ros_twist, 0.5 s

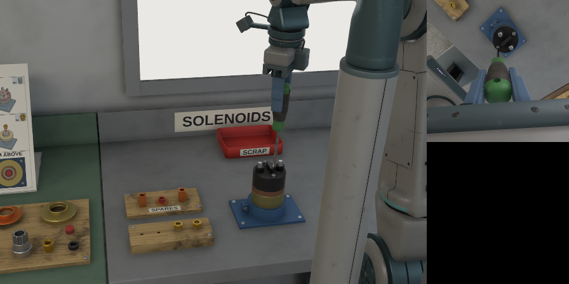R 458 118 286, 0 0 -100, 88 -47 0, 31. Base. Camera -546 326 730, 88 -7 -47, -6 -100 3

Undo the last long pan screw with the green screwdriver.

twist: {linear: {x: 0.000, y: 0.000, z: 0.000}, angular: {x: 0.01, y: 0.00, z: -2.07}}
gripper: {position: 0.022}
cmd_vel: {linear: {x: 0.000, y: 0.000}, angular: {z: 0.000}}
